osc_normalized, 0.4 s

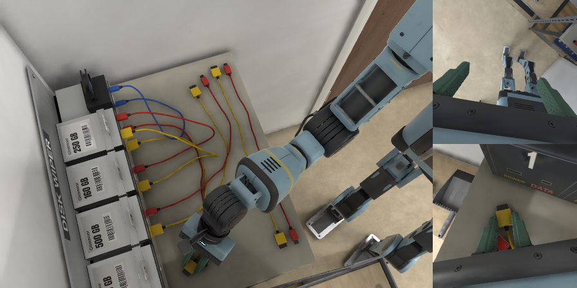R 583 -271 17, 56 11 -82, 21 -98 1, 23. L 292 199 385, 0 0 -100, 0 -100 0, 110. Camera 599 -167 1030, -23 -27 -93, -75 66 0

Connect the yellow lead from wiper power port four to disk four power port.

[-0.012, -0.045, 0.205, 0.000, 0.000, -0.102, 1.00, 0.000, 0.000, 0.000, 0.000, 0.000, 0.000, -1.00]
